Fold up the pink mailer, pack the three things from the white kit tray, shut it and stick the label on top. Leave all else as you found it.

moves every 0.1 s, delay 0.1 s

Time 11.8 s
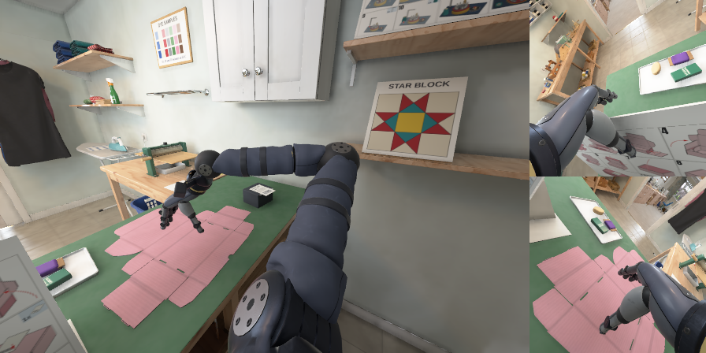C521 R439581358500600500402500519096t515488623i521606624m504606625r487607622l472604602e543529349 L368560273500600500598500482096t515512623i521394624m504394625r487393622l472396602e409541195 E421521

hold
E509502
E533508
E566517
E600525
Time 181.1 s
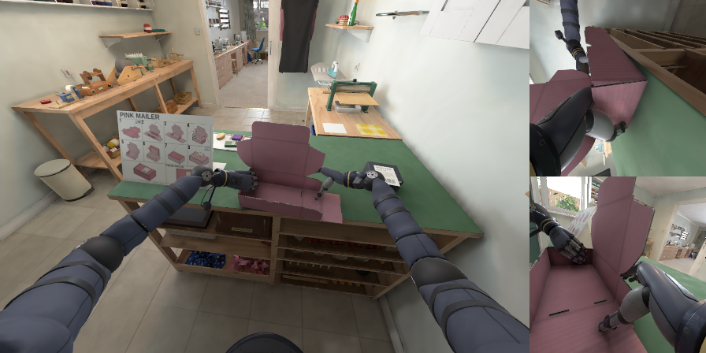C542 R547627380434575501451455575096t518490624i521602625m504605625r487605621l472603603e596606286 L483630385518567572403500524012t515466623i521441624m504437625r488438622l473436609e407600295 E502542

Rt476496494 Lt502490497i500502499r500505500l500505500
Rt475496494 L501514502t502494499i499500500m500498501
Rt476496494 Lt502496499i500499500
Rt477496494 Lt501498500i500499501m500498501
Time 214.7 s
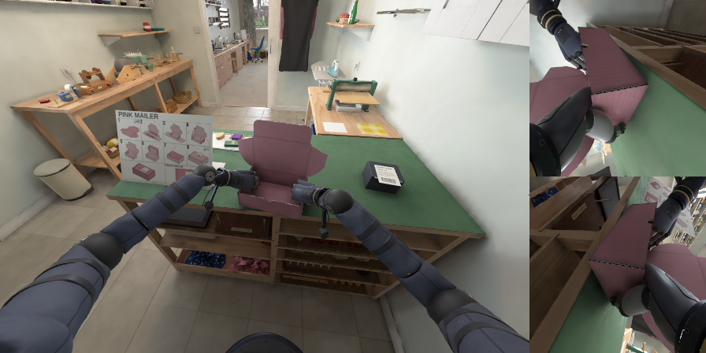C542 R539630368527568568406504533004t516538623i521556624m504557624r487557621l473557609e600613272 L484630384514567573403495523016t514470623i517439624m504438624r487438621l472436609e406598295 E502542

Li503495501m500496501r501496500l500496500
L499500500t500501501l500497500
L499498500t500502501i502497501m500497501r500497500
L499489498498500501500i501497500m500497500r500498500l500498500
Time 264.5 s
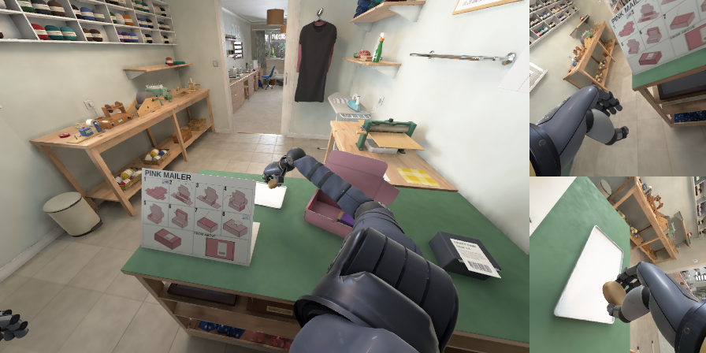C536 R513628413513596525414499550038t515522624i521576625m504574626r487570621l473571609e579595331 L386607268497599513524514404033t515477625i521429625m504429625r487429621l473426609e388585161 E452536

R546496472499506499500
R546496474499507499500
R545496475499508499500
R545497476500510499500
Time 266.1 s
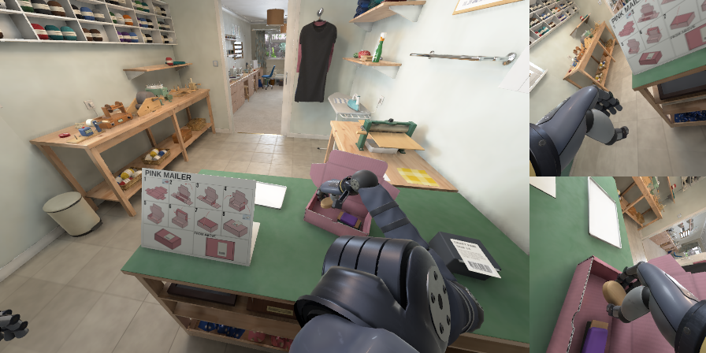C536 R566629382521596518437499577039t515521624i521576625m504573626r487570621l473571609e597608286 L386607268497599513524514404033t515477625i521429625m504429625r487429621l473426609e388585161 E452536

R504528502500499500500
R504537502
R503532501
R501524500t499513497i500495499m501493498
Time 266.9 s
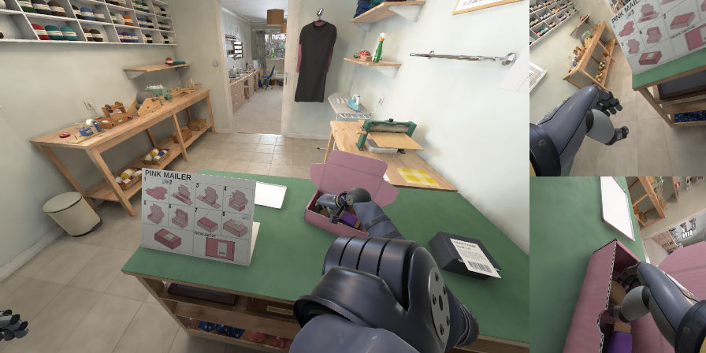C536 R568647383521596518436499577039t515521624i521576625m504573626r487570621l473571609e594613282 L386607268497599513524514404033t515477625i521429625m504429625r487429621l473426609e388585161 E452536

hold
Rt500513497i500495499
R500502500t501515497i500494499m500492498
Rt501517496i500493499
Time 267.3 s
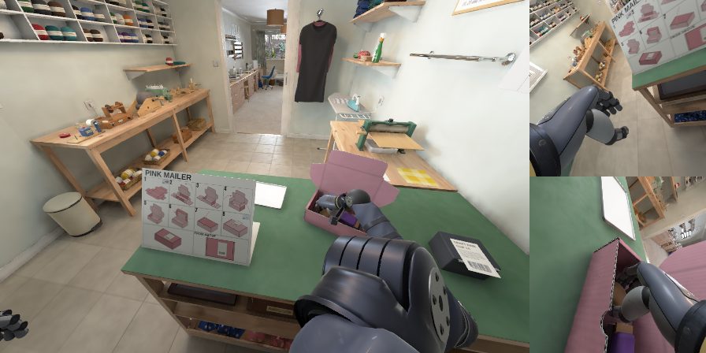C536 R568648383521596518436499577039t515521624i521575625m504573626r487570621l473571609e594613282 L386607268497599513524514404033t515477625i521429625m504429625r487429621l473426609e388585161 E452536

Rt500508499i500497500m500496499
Rt500499500i500501500m501500500
Rt500498500i500502500m500502500r500502500l500502500
Rt500497500i500503500m500503500r500503500l500503500
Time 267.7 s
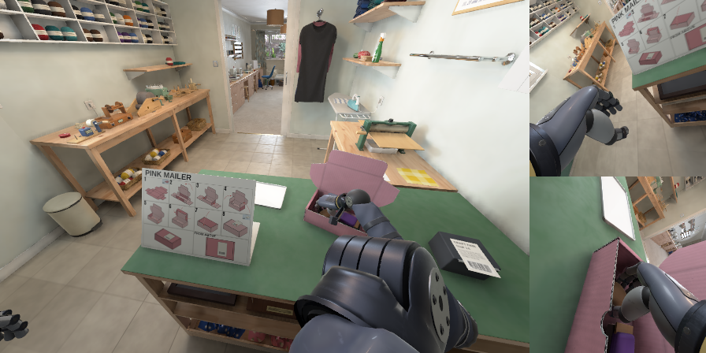C536 R567648383521596519436499577040t515519624i521576625m504574626r487570621l473571609e594613282 L386607268497599513524514404033t515477625i521429625m504429625r487429621l473426609e388585161 E452536

Rt500497500i500505500m500504500r500505500l500505500
Rt500494500i500508501m500506500r500510500l500510500
Ri500509501l500509500
Ri501509501
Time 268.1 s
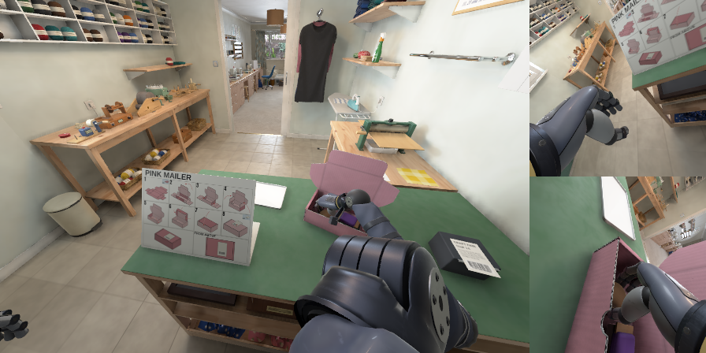C536 R567648383521596518436499577049t514515624i520579625m504579626r487577621l473579609e594613282 L386607268497599513524514404033t515477625i521429625m504429625r487429621l473426609e388585161 E452536

R500502500i501508500
Rt501500500
R500497500i501505499r500501500l500501500
R500488500
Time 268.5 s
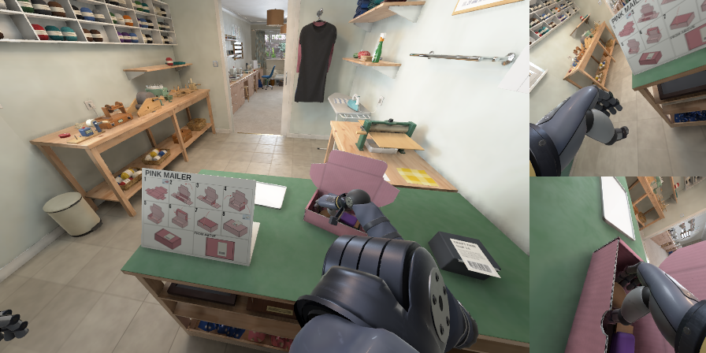C536 R567648383520596518436499577056t515512624i521586626m504581626r487581621l473583609e594613282 L386607268497599513524514404033t515477625i521429625m504429625r487429621l473426609e388585161 E452536

R500476500t500499500i500499500r500501500l500501500
R500464498i500495500r500501500
R500459495m500501499r500501500l500501500
R499461493i500496500
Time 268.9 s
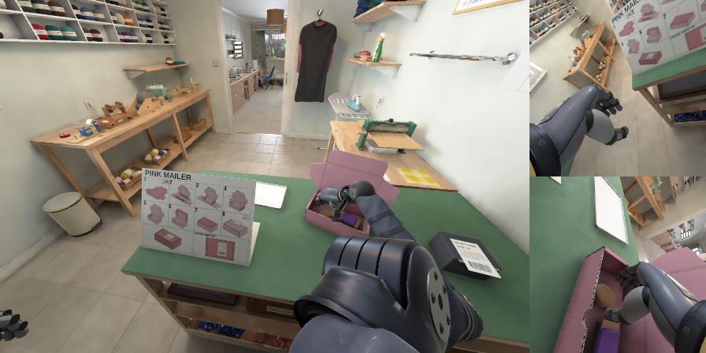C536 R567636382521596518436499577056t515512624i521585625m504581626r487582621l473584609e596610283 L386607268497599513524514404033t515477625i521429625m504429625r487429621l473426609e388585161 E452536

R495471492499499500500m500501500
R491485491499499501500
R483495489498499502500
R475499488498498503500
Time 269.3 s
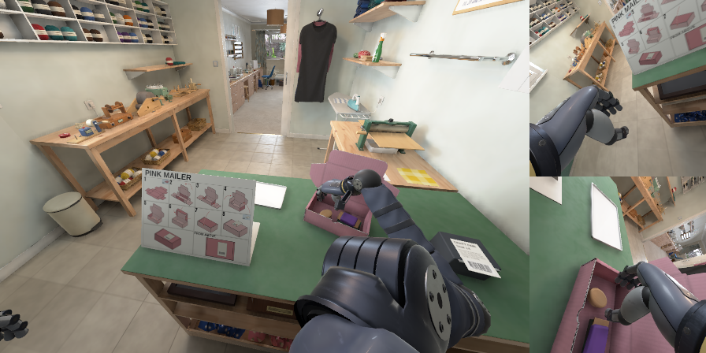C536 R565626379520596518435499576056t515512624i521582625m504582625r487582621l473585609e598607285 L386607268497599513524514404033t515477625i521429625m504429625r487429621l473426609e388585161 E452536

R467500486497497505500i500499500m500499500
R459500485497497506500
R453499484496496506500t500501500r500499500l500499500
R450499484496496507500
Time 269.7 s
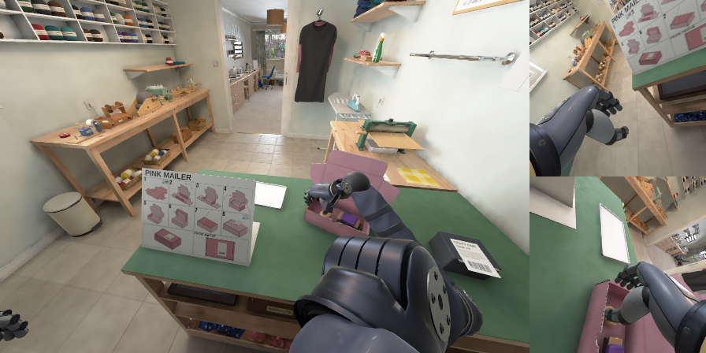C536 R546626372511598514432498573055t515512624i521582625m504582626r487582621l473585609e596610287 L386607268497599513524514404033t515477625i521429625m504429625r487429621l473426609e388585161 E452536

R449499484496496507500t500503500i500498500m500499500l500498500
R448499485496496508500t500508499i500496500m500498499r500499500
R448500485496495508500t500502500i500499500m500499500r500498500l499498500
R448500485496495508500t500507500i500496500m500497500
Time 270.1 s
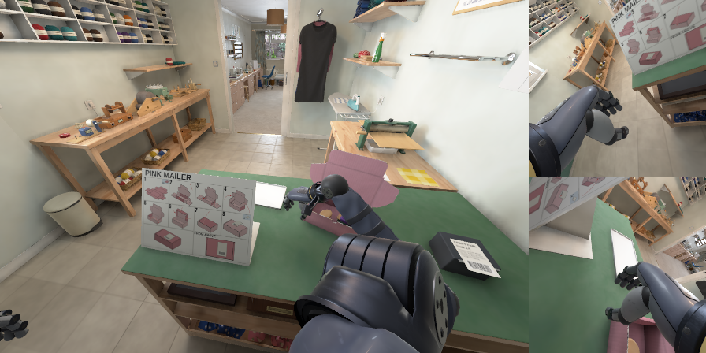C536 R524626365500600508428494569047t515517624i521579625m504580625r487581621l473582609e591613293 L386607268497599513524514404033t515477625i521429625m504429625r487429621l473426609e388585161 E452536

R460499488497497506500t500497500i500501500m500499500
R481499494498499503500
R496500498t500496500
hold
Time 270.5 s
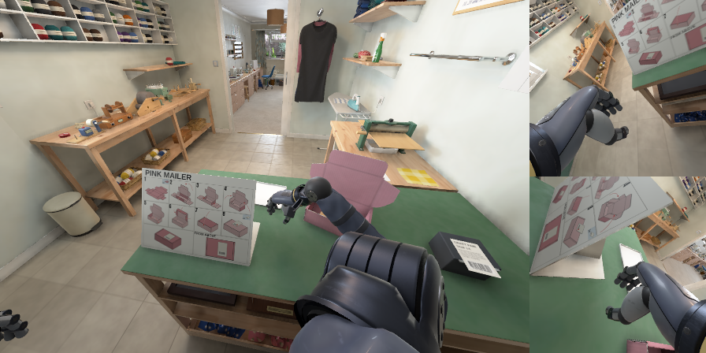C536 R513626361495600505426493567049t515515624i521579625m504579625r487580621l472582609e589614297 L386607268497599513524514404033t515477625i521429625m504429625r487429621l473426609e388585161 E452536

hold
R500500501
E502500
E518502
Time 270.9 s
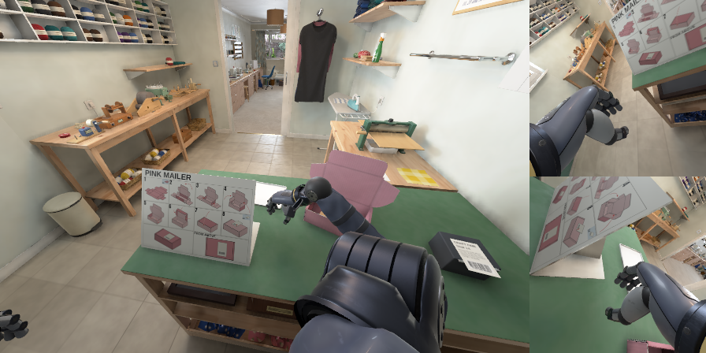C536 R513626362495600505426493567050t515514624i521580625m504579625r487580621l472581609e588614297 L386607268497599513524514404033t515477625i521429625m504429625r487429621l473426609e388585161 E452536

E547506
E582511
E611515
E625517
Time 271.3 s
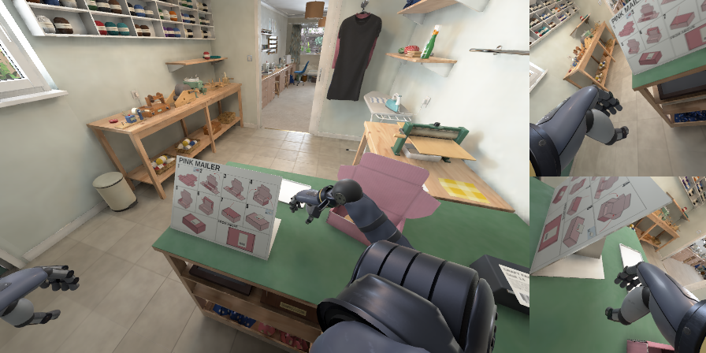C538 R541625356496600506442493581050t515514624i521580625m504579625r487580621l472581609e601614277 L397607291500599514503514401033t515477625i521429625m504429625r487429621l473426609e376585187 E464538

E622516
E601513
E566508
hold
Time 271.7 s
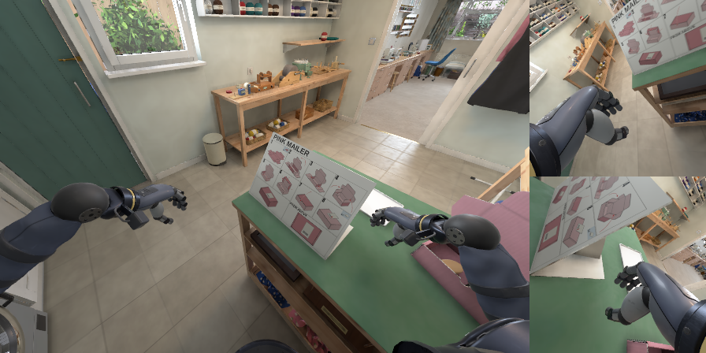C541 R599624320499600507490493599050t515514624i521580625m504579625r487580621l472581609e612612221 L442605336506599512453514413033t515477625i521429625m504429625r487429621l473426609e372583255 E494542

hold
hold
hold
hold
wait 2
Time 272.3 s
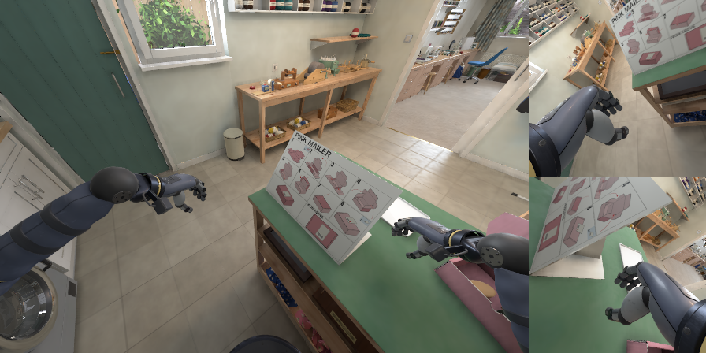C542 R604624315500600507495493600050t515514624i521580625m504579625r487580621l472581609e611612216 L447605338507599512449514415033t515477625i521429625m504429625r487429621l473426609e373583261 E497542

B499500496
B498500489
B496500480
R501500499 B495500471
L501499500 B493500461
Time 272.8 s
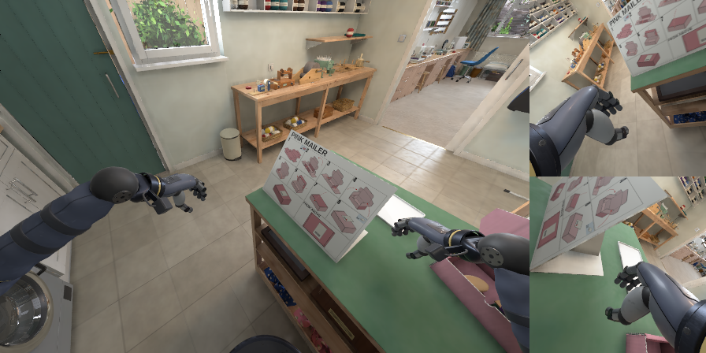C542 R604624315500600507495493600050t515514624i521580625m504579625r487580621l472582609e611612216 L447605338507599512449514415033t515477625i521429625m504429625r487429621l473426609e373583261 E497542

B491500453
R500500499 L501500500 B490500446
L501500499 B489501439
R501500499 B488501433
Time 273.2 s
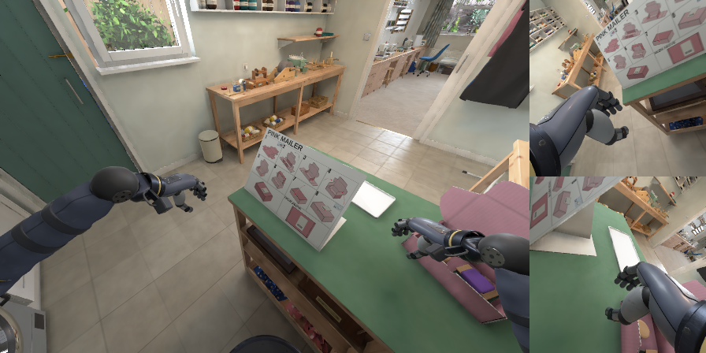C542 R604624315500600507495493600050t515515624i521580625m504579625r487580621l472582609e611612213 L447605338507599512449514415033t515477625i521429625m504429625r487429621l473426609e374583264 E497542

R501500499 L501500500 B486501428
B486501425
B485501420
B485501418
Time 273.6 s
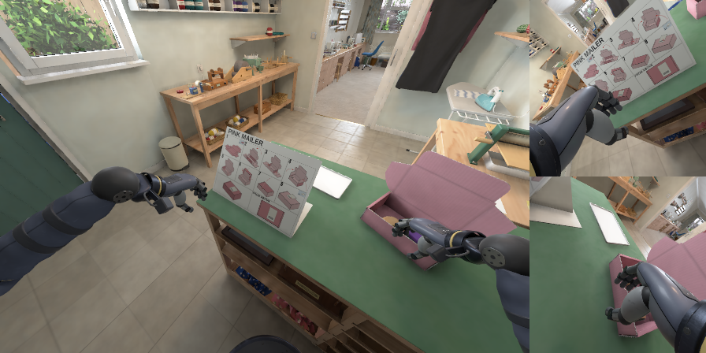C542 R604624314499600507495493600050t515515624i521580625m504579625r487580621l472582609e611612216 L448605338507599512449514415033t515477625i521429625m504429625r487429621l473426609e373583262 E497542

B484501416
B484501416
B484501416
B485501418
